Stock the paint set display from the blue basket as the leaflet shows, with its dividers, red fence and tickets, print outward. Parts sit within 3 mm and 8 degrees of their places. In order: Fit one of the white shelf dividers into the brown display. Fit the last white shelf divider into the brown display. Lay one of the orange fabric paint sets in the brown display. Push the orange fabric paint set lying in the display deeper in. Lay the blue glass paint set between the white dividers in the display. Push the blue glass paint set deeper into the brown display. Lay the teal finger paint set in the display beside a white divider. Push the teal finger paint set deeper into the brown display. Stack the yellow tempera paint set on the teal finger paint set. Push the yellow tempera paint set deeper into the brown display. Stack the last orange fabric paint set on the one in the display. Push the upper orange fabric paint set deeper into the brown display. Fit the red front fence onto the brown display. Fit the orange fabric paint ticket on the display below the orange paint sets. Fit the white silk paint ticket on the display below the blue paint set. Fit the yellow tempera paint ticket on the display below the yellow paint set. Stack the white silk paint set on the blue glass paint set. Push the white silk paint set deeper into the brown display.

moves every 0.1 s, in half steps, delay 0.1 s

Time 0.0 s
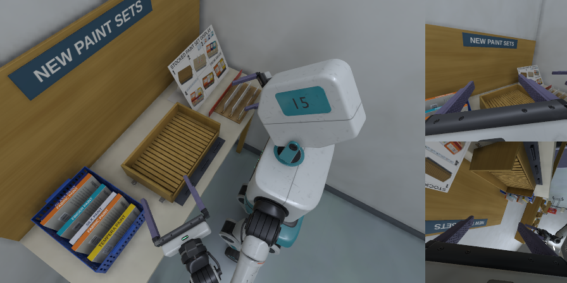C559 R538692421407507464537515408128e624755422 L471670307454507588587482547128e523733224

hold
R500494500 L500494500
R500480500e500480502 L500480500e498480500
R500464500e500464500 L500464500e500464500
R500454500e500456502 L500454500e500454498
R500454500e500456504 L500454500e498454498
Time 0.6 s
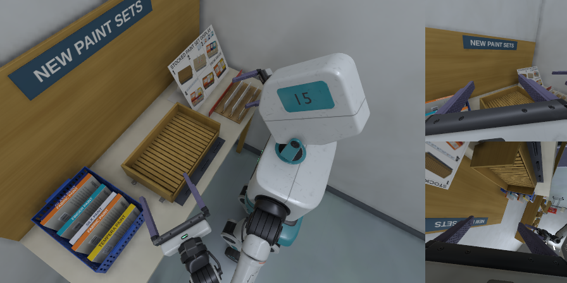C559 R538685421407507464537515408128e624748423 L472663307454507589587482547128e523726223

R500460500e500460498 L500460500e502460502
R500474500e501470488 L500474500e508474505
hold
L500500500
hold
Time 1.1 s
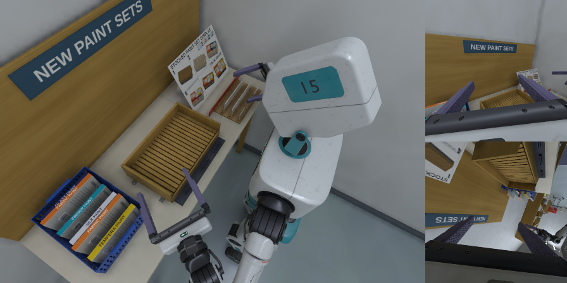C559 R538680421407507464537515408128e624742422 L471657307454507588587482547128e524721224

hold
R498502498500498498460 L503490506504504500460
R494504495502494498460 L509478513508510501460
R490508495504490496460 L516464524514516501460
R487514493507486495460 L521448532522522502460
